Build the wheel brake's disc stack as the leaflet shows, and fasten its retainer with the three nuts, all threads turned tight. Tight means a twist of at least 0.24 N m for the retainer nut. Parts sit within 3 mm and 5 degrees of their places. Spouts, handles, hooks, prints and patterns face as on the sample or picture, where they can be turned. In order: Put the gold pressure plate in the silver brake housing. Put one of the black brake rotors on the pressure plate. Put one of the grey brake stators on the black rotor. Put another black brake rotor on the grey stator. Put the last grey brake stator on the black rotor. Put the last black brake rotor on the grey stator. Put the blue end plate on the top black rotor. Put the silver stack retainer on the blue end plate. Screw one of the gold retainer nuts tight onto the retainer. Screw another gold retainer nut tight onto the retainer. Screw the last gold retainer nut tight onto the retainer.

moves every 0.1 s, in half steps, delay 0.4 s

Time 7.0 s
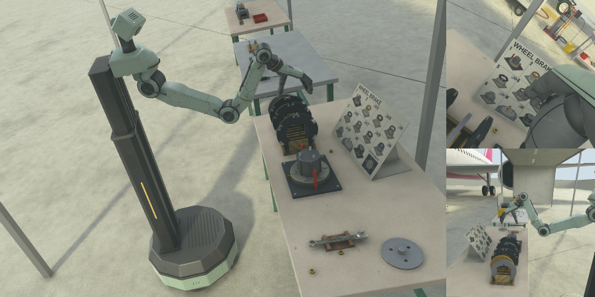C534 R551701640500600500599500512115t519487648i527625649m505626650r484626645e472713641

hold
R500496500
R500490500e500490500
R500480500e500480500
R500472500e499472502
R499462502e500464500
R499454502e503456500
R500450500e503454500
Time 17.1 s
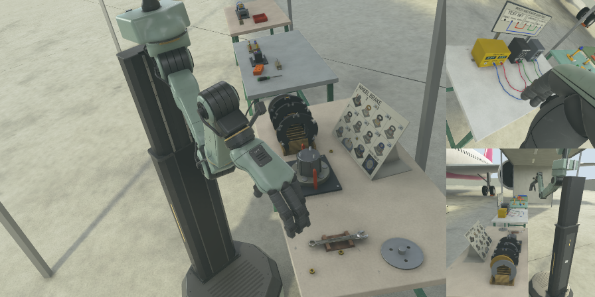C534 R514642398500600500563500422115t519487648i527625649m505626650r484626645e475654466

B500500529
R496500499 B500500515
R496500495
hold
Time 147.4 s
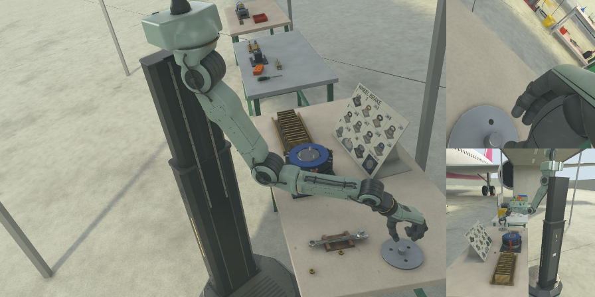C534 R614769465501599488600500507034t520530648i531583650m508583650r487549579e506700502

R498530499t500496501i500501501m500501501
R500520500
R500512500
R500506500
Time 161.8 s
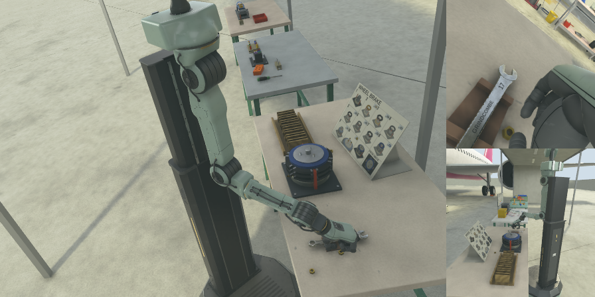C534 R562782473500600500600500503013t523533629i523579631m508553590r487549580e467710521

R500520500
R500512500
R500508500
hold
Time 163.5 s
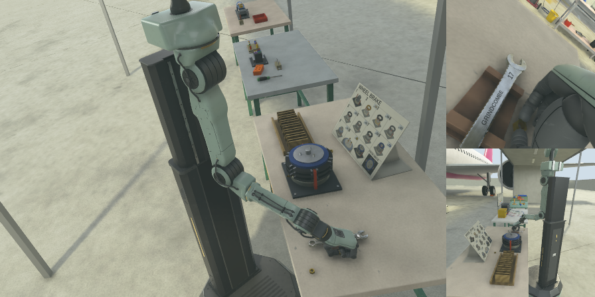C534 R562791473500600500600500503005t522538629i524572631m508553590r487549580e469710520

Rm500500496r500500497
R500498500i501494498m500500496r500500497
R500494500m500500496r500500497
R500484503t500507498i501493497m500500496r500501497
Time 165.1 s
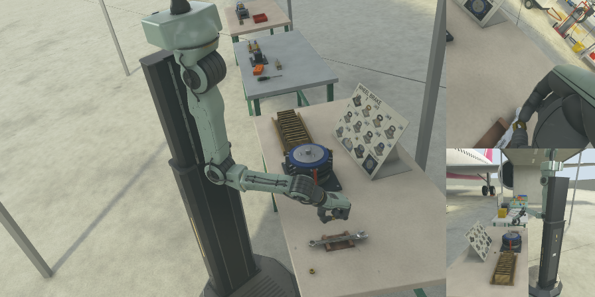C534 R559757494500600499593500536004t522540628i524571631m508554576r486551568e461709525

R487458601502466501500
R488466604502466501500
R487474606503466500500
R485482607504466501500
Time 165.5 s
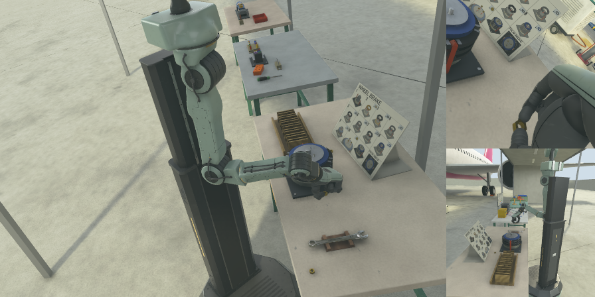C534 R556745514500600499582500557004t522540628i524571631m508554576r486551568e458709525

R485488607504466501500
R485494607503464500500
R485502607502462501500
R487510608502462501500
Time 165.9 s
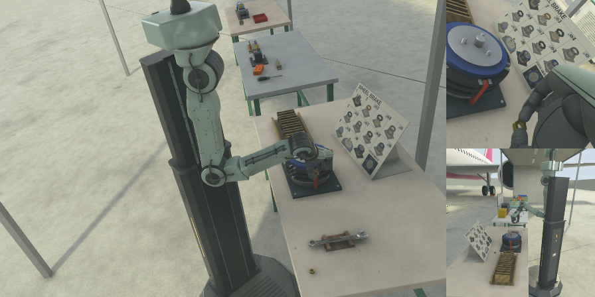C534 R553739537500600499565501576004t522540628i524571631m508554576r486551568e457709522

R488516607504462501500
R487522598504462501500
R487526591503464500500
R488530582503464500500
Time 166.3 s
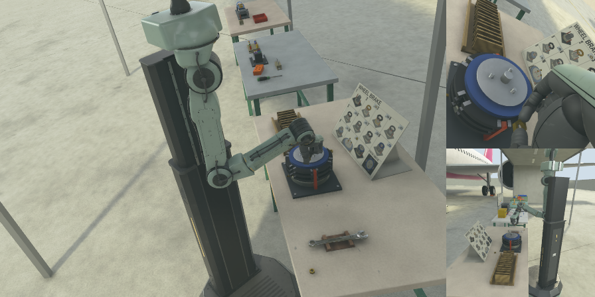C534 R550739560500600498541502591004t522540628i524571631m508554576r486551568e462710520

R490532574503466500500
R495526553503474500500
R497518532502484501500
R497508515503492502500
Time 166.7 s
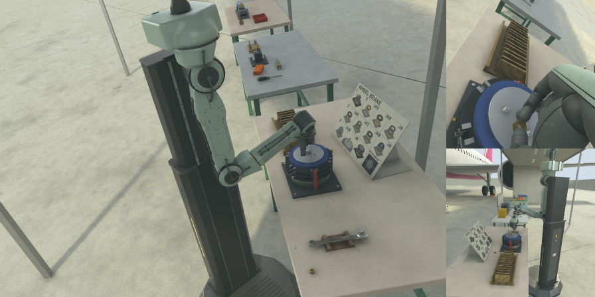C534 R548744580500600499514501599004t522540628i524571631m508554576r486551568e471710521

R499502504
hold
hold
R501506498
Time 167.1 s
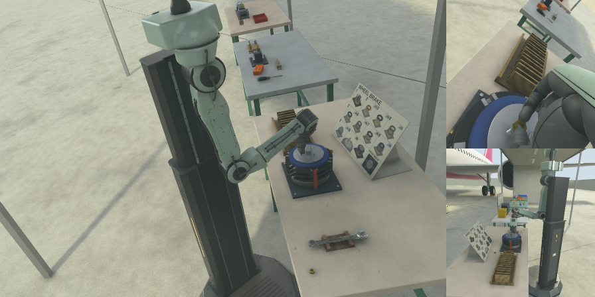C534 R547749588500600499500501600004t522540628i524571631m508554576r486551568e475709524

R503510500
R502514501
R502516501
R502514501
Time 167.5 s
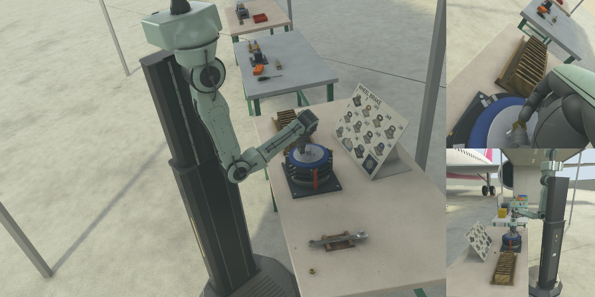C534 R547749588500600500500500600004t522540628i524571631m508554576r486551568e475709524

R500512500
R500510500
R500510500
R500510500
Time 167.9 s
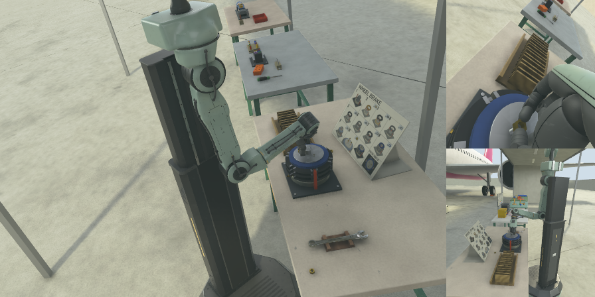C534 R547752588500600500500500600004t522540628i524571631m508554576r486551568e475709524

R500508500
Rt501507497
hold
hold
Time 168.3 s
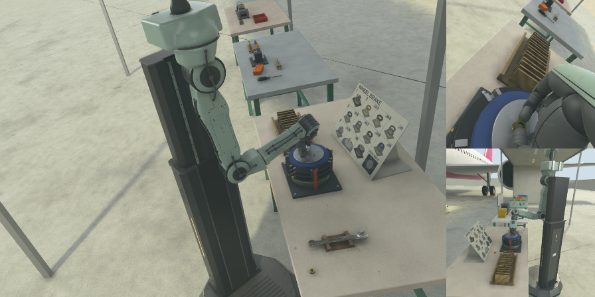C534 R547755588500600500500500600004t522539629i524571630m508554576r486551568e475709523

R500502500t501504499i501496499
R500500500500498497500t500501500i500500501
R498500499500492486500t500499500i500501500
R497502498500488476500
R503502502500490483500t500499499i500501499
R511502505t500498500i500501500
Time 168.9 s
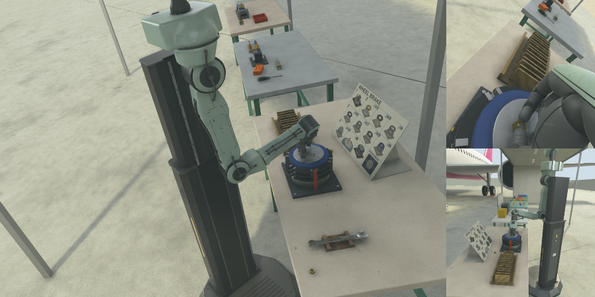C534 R547755588501600500500500600004t522539629i524571631m508554576r486551568e475709523

R516502512t500496500i500504500
R511502515i499503500
R481500509t499497500
R453500497
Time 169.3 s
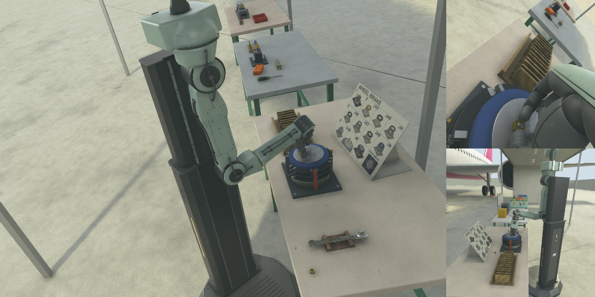C534 R548755589512599501493500600007t523537628i524572630m508554576r486551568e472710522

R459500478
R486500468t503502499
R526500477t501503500i500501500m500499505r500499504
R550502499m500499507r500499506
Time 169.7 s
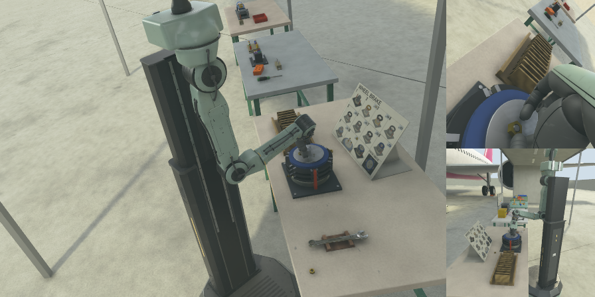C534 R546755590512599501493500600014t520532629i524575630m508554576r486551568e470710521

R545502520t500502500m500500507r500499506
R512500531i500497499m500499505r501499505
R472498522m500499504r501498504
R447498502m500499505r501499504
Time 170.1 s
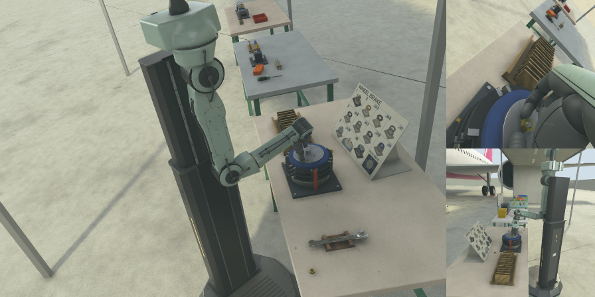C534 R548755586512599501493500600012t522535629i523579631m508553580r486550571e471710522

R459500478m500500503r500499503
R488500469t504503499m500500502
R528500478t501501500m500500501
R550502499m500500502r500500501
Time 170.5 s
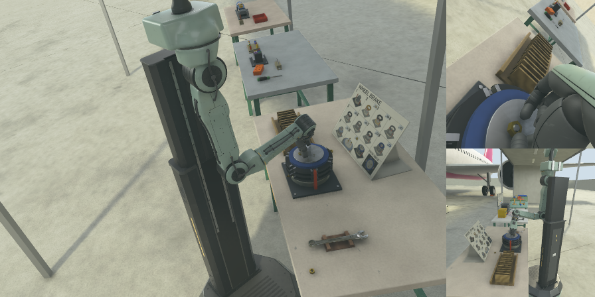C534 R546755590512599501493500600012t519533630i523576630m508552586r487549577e470710522

R542500520
R510500531
R472498522
R450498501
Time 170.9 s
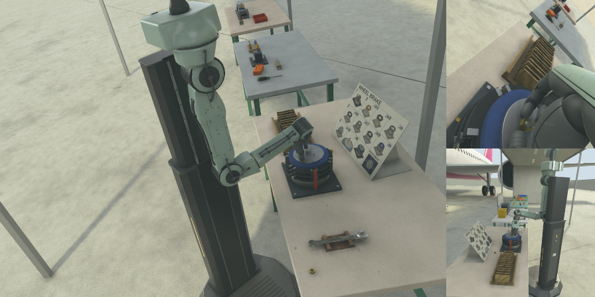C534 R549755586512599501493500600010t523536629i523579631m508552588r487548579e471710522

R459500478t502502499
R486502468
R527502480
R550502499
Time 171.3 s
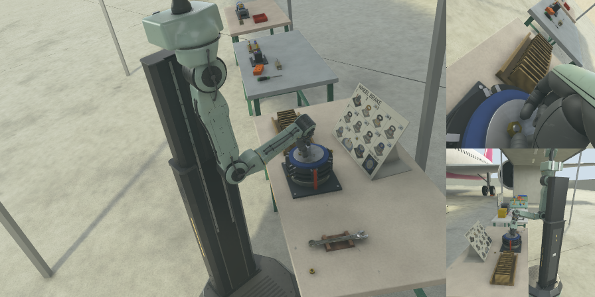C534 R546755590512599501493500600012t520533630i523577630m508552589r487548579e470710522

R543500518
R512500531
R474498523
R449498503
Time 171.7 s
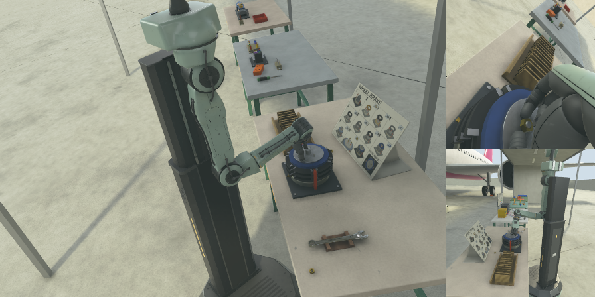C534 R548755586512599501493500600010t522536629i523579631m508552589r487548579e471710522

R459498478
R486500468t504503499
R527502480
R550502499
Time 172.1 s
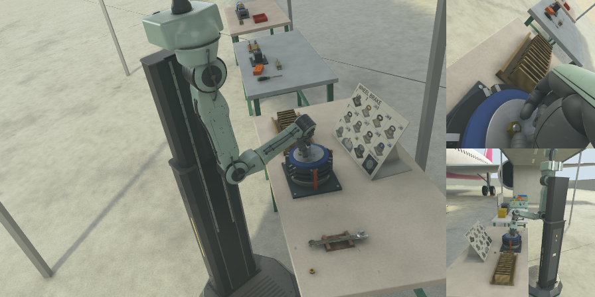C534 R546755590512599501493500600012t519533630i523577630m508552589r487548579e470710522

R543500518
R512500531t499500500
R472498522
R447498502
